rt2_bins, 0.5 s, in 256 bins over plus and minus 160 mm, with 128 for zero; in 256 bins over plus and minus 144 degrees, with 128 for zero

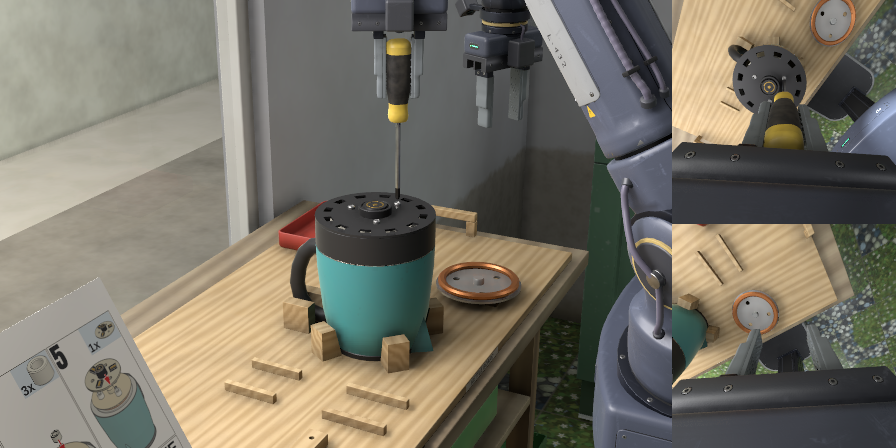R 426 -289 254, 0 0 -100, -43 -90 0, 50. L 470 -37 348, 2 -2 -100, -90 -44 -1, 29. Base. Camera -36 1041 652, 45 -81 -38, -88 -48 -2

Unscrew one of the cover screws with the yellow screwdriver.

0 128 128 128 128 128 128 139 129 128 127 128 128 72 255 128 128 128
